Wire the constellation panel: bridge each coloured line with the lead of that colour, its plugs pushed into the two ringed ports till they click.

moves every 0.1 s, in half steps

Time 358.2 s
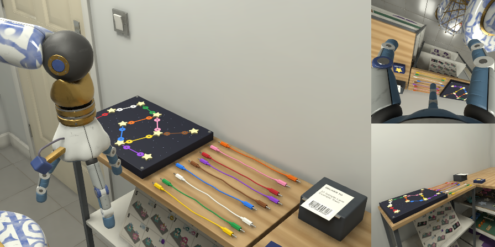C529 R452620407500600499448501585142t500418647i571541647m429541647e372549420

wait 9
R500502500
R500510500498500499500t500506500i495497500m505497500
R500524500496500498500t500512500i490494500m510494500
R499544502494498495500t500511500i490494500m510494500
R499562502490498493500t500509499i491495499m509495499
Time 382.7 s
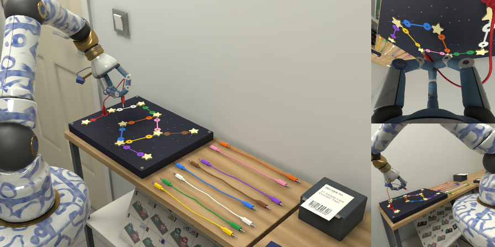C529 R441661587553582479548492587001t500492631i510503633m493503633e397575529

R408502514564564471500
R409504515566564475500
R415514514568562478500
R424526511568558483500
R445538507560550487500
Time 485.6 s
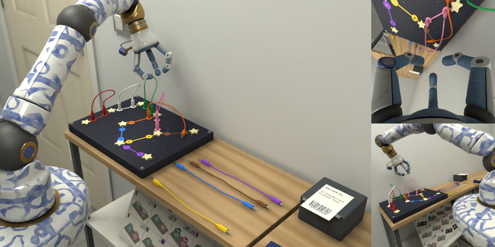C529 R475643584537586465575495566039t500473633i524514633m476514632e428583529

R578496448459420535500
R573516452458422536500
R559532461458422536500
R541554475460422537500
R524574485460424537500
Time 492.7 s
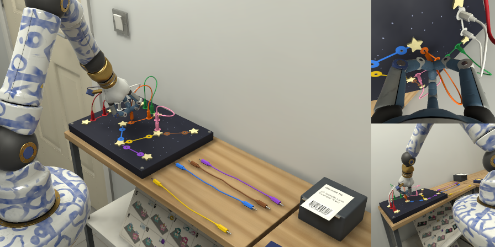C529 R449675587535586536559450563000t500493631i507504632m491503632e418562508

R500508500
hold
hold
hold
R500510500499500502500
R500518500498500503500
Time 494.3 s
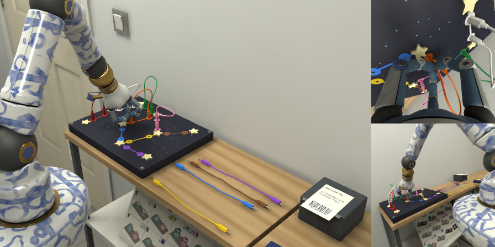C529 R448680586533588534560453565001t500494629i508506632m490505632e420565511

R504498501
R504498501
hold
hold
R504498501t500504498i491495492m510496492
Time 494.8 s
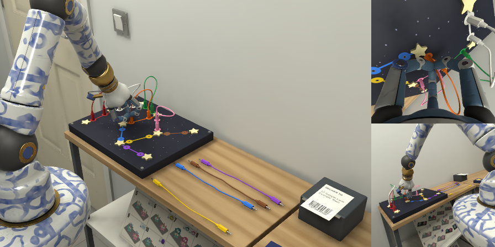C529 R448680586533588534560453565001t500493630i507504633m490504633e420564511

R504496501t500494501i501500497m500502497
R501492498t500483503i512507499m490508499
R496486495t500480502i516510500m486510500
R491474488502502501500i515510501m486509502
R486458485502504504500t500493500i509505501
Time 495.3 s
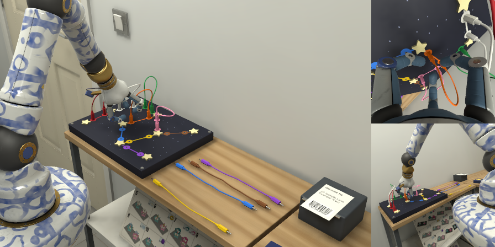C529 R447675585533588534561453564036t500474632i522513632m478513632e419563508

R486436485507512510500i503502501m497502501
R491416486511524518500
R502402484516536529500
R514400478519546539500
R531418461522552544500
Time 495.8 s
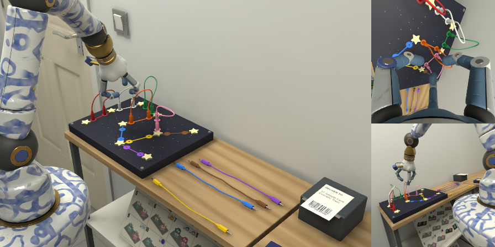C529 R447652579522590538586464535039t500472633i524514633m476514633e416554491

R550442443521554546500
R571470421517554548500
R582490406514554548500
R587504403513554550500
R583516405510554550500
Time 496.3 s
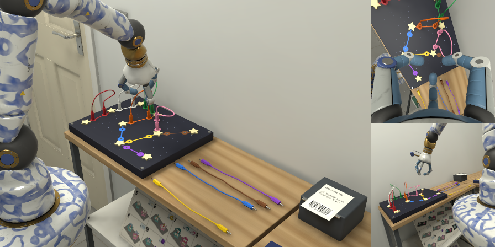C529 R466648556504589545599504484039t500472633i524514633m476514633e415551476

R578538411507554550500e564516471
R572560419503554550500e586526472
R568580426502554551500
R561596431499554552500
R556602435496552549500
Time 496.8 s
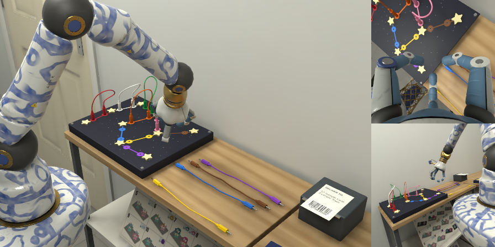C529 R484667536486585551566546441039t500472633i524514633m476514633e439560469

R551598438494546545500
R541584451494536538500
R532570464494526528500
R518546479496516515500
R508526489498508506500
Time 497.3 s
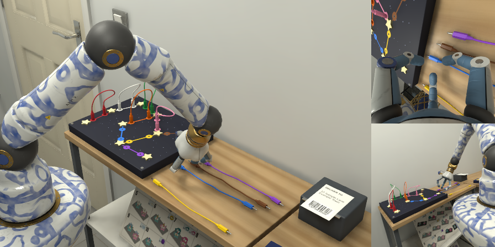C529 R492686525476582553534558426039t500472633i524514633m476514633e458575466

R502510494
hold
hold
hold
R500500500
R499502504t500507500i495497500m505497500
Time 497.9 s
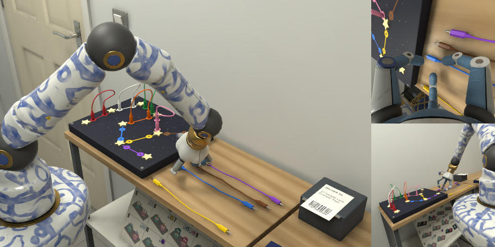C529 R492687525477582552534557425039t500472633i524514633m476514633e458576466

R496508512
R494512515
R493516512t500503500i495497500m505497500
R496518509t500502500i495497500m505497500
R498520506t500503500i495497500m505497500
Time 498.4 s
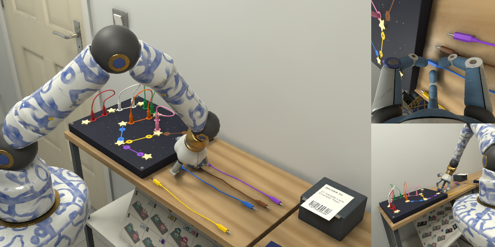C529 R491691528476582552534557426022t500480633i516509633m484509633e460578467

R499516502t500503500i495497500m505497500
R500510500t500504500i495497500m505497500
R500506500t500504500i495497500m505497500
R500504500t500504499i495497499m505497499
R500504500t500505499i495497499m505497499
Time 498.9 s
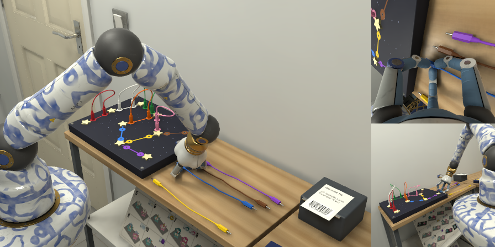C529 R491693528477582552534557426010t500485633i511506633m489505633e461579468

Rt500505500i499500499m501500499
hold
Rt500500499i496499497m505499497
R499498502t500501498i493497495m508497495
R499492502i492497495
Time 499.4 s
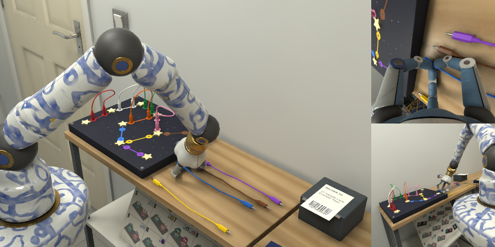C529 R491693528477582552534557425006t500489631i510504633m490504633e461579468

R499482502
R500474500t500502499i492497496m508497495
R501470498t500503499i492497495m508497495
R500468500t500503498i491496494m509497494
R500470500t500504498i490496493m510496493
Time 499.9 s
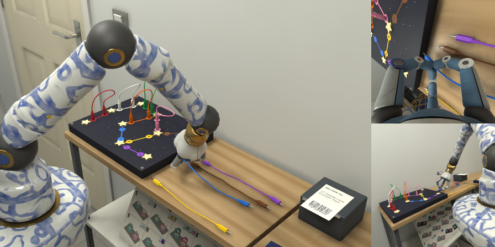C529 R491685528477582552534557425002t500491630i509503632m491503632e458575468

R500476500t500504498m511496493
R500484500t500504498i489496492m511496492
Ri488495492m512495492
Rt500504498m512495491
hold
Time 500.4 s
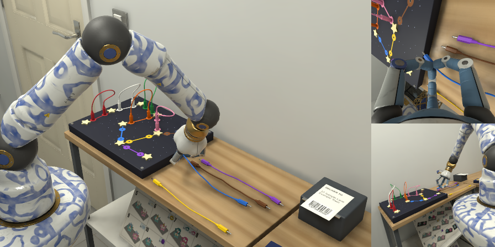C529 R491683528477582552534557425001t500492630i508503633m491502633e456573468

hold
Rm513495491
hold
hold
hold
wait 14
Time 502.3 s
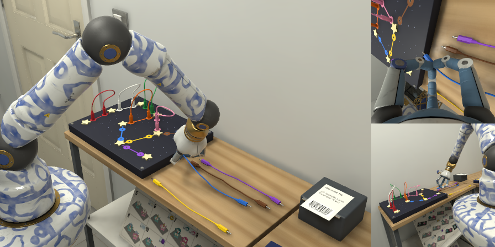C529 R491683528477582552534557425001t500492630i509502633m492502633e456573468

hold
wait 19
R496490505500496493500
R490478513500490483500
R483460527499482467500
R477444538499474454500
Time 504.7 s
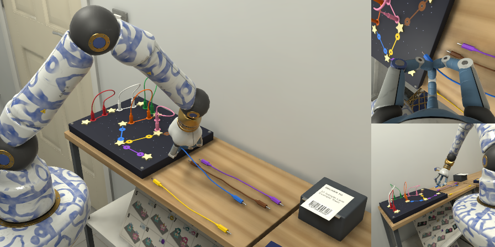C529 R489677532486585550551550430001t500492630i509502633m492502633e450568469

R471432546497466443500
R468426553492460437500
R463432560488458436500
R461442563484458438500
R461458566479462442500
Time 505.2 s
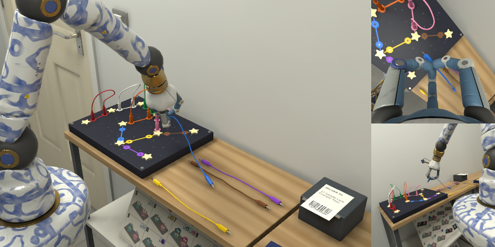C529 R482661546516589543587508451001t500492630i509502633m492502633e425554476

R460472570476464445500
R457484568476466452500
R455494564473468455500
R450502560472470457500
R438512556469470457500e467510555
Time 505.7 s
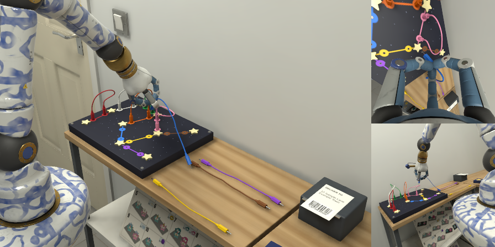C529 R469657565545584530589456488001t500492630i509502633m492502633e410553490

R426524550468472459500e471514559
R417532541471476461500
R413538533474480468500
R419538525478484476500
R431536519485490484500
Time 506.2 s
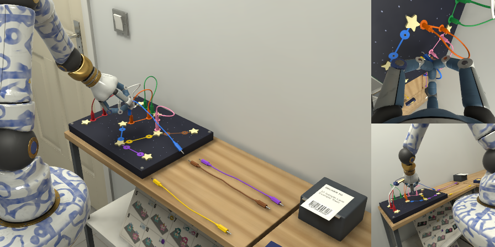C529 R448666574563574521572433518001t500492630i509502633m492502633e403558506

R450534513492494491500
R470530507495496496500
R488524503
R497514500
R500506500
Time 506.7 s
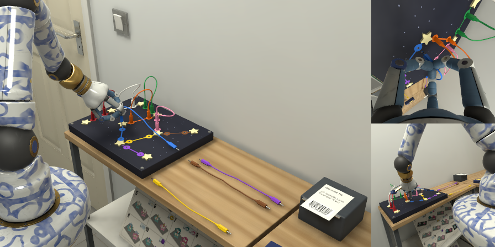C529 R443672576565573520570432521001t500492630i509502633m492502633e400562513

hold
hold
hold
hold
hold
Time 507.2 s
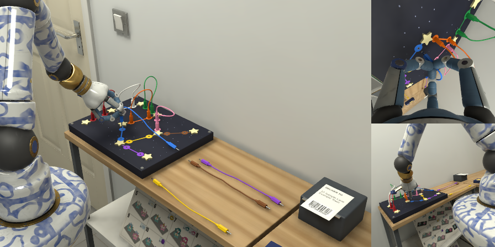C529 R443672576565573520570432521001t500492630i509502633m492502633e400562513

hold
hold
hold
hold
hold
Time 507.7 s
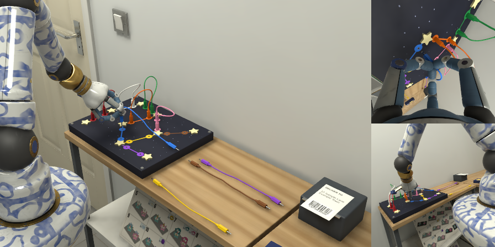C529 R443672576565573520570432521001t500492630i509502633m492502633e400562513

hold
hold
hold
R500506497500500497500
R498510496499500494500
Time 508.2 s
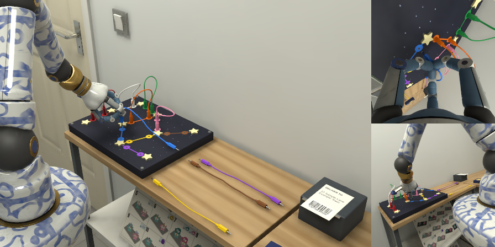C529 R442673575566573520569431521001t500492630i509502633m492502633e400562514

R498512499
R500512500
R501512498501500498500
R501510498
R500508500
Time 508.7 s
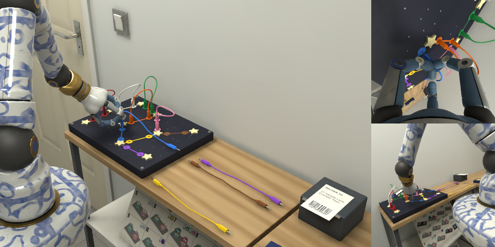C529 R442676575567571520568430521001t500492630i509502633m492502633e399564517

R500508500
hold
hold
hold
R500504500497500510500
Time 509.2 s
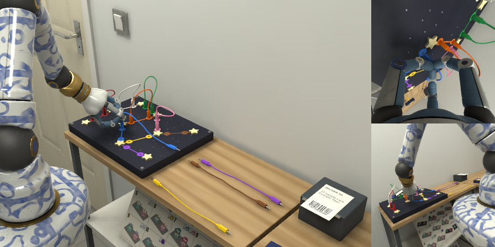C529 R442677575567572520569430521001t500492630i509503633m492502633e399565517

R500508500493500520500
R501510498491500526500
R500508500493500527500t500505498i487495491
R500510500493500527500
R502512501492500524500
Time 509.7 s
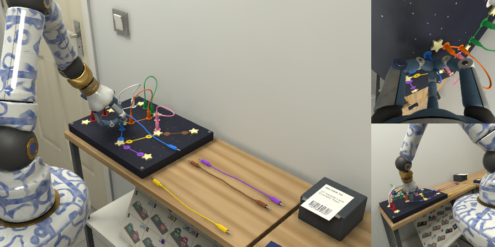C529 R442679575549586515582449525001t500493630i509503633m491503633e406563514

R502518501
R500520500498500506500
R500522497
R503524500
R503522500
R503516500
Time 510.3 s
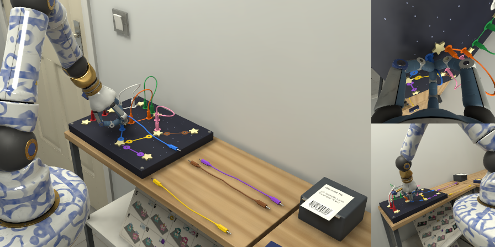C529 R442680575546588514584452526002t500494629i509505632m491505632e408564514

R503508500
R503502500
R503500500
R501500498
R501500498
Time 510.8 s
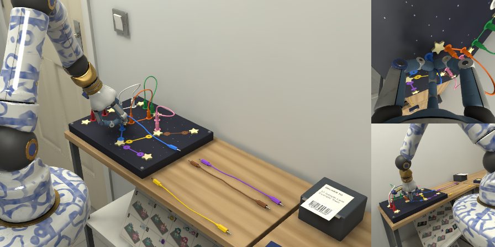C529 R442680575545588514584453526001t500493630i509504633m491503633e409563514

hold
hold
R501500498t500502498i489495492m511495492
R501498498t500493501i499501496m501501496
R497494498t500484503i511508499m489508499
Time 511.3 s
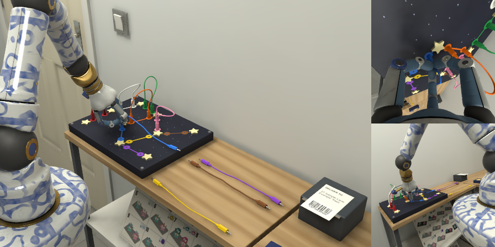C529 R442680575545588513584453526002t500492630i509503633m492503633e409563513

R492486497t500480504i515511500m485511500
R484472495500498500500t500486502i515511501m484510501
R480462493496494499500t500493500i508506501m491506501
R480454490484484498500t500498499i503502500m497502500
R487450488472470497500
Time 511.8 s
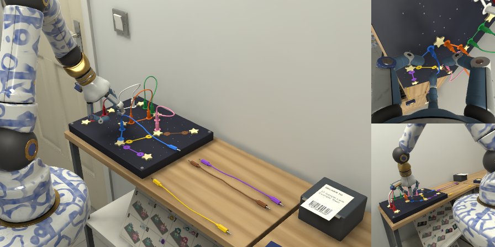C529 R437670573545589511581454537039t500472633i524514633m476514633e407560508

R506456482458452496500
R525470473447438498500
R547484467440428500500
R563494459436424502500
R571498455435422507500
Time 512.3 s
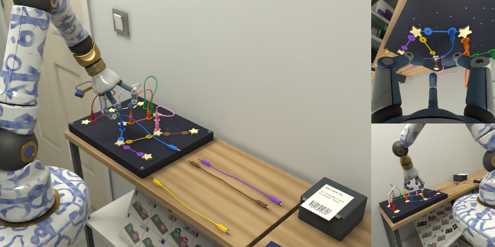C529 R448665564544589492539489592039t500472633i524514633m476514633e413559505

R571500455434422511500
R569502454434424515500
R569504454436424519500
R568510456438426523500
R561520461441430526500e553530512
